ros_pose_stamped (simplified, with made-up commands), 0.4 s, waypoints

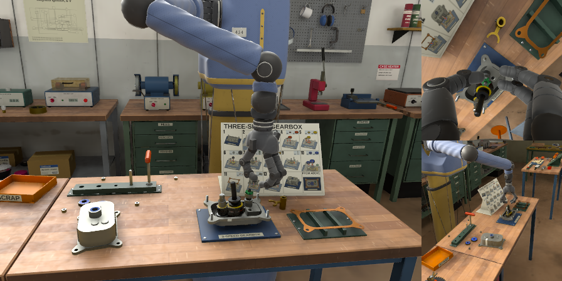R 761 -54 120, 2 2 -100, 80 60 3, 25, tips 0 -25 158, 15 23 160, -15 23 160. Base. Camera 1659 -274 552, -95 6 -31, 6 100 2
pose: {position: {x: 0.7615, y: -0.0536, z: 0.1201}, orientation: {x: 0.448, y: 0.894, z: 0.013, w: 0.006}}
gripper: {position: 0.0251}
thumb: {thumb_x: 0.0000, thumb_y: -0.0247, thumb_z: 0.1583}
index: {index_x: 0.0152, index_y: 0.0229, index_z: 0.1602}
middle: {middle_x: -0.0152, middle_y: 0.0228, middle_z: 0.1602}
base: {forward: 0.0000, left: 0.0000, turn_left: 0.000}

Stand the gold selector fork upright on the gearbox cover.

pose: {position: {x: 0.7443, y: 0.0287, z: 0.0787}, orientation: {x: 0.241, y: 0.970, z: 0.018, w: 0.008}}
gripper: {position: 0.0256}
thumb: {thumb_x: 0.0000, thumb_y: -0.0255, thumb_z: 0.1584}
index: {index_x: 0.0152, index_y: 0.0222, index_z: 0.1602}
middle: {middle_x: -0.0152, middle_y: 0.0226, middle_z: 0.1601}
base: {forward: 0.0000, left: -0.0001, turn_left: -0.001}
